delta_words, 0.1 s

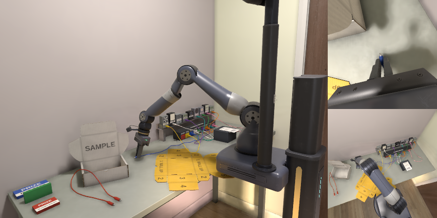R -166 518 1241, -27 96 -13, -45 0 89, 10. Base. Camera 549, -1 20 98, 100 4 0

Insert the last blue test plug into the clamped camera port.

R right 20 up 38 away 10 cw 3 close 10 B500500500
